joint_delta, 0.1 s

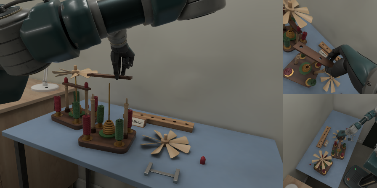R joints 117 44 -108 127 73 -60 65, 463 -21 1089, 0 1 -100, 90 44 0, 21, tips 15 29 124, 23 66 125, 6 66 125, -10 42 56, -22 42 51. Torso joints 721. Base. Camera -104 -580 1248, 76 59 -28, 62 -78 6

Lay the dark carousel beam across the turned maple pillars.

R491493496505482498519485t504530488i498483494m499487495r500499501l500500500 B500500500
